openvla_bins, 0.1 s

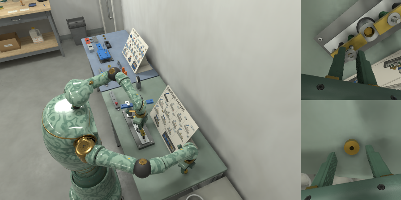R 219 425 1267, 1 70 71, 73 -49 47, 52. L -63 180 1393, 1 71 70, 45 -63 63, 20. Base. Camera 1252, -2 -70 -71

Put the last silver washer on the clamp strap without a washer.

128 128 128 128 128 128 120 128 129 129 128 128 128 0 128 128 128
